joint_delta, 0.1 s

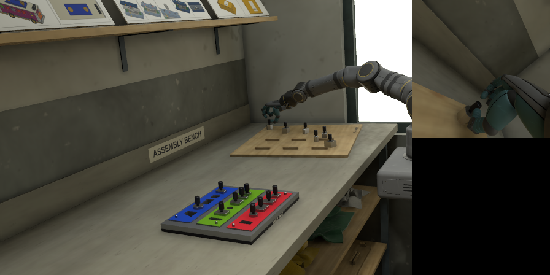R joints 45 70 43 47 -68 13 28, 718 -305 47, 41 -15 -90, 85 -30 43, 13, tips 14 21 90, 14 57 92, 5 36 62. Torso joints 442. Base. Camera -131 1539 433, 52 -83 -21, -85 -51 -10

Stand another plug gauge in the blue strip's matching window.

R495506486499496488513501t500499500i500500500m500500500
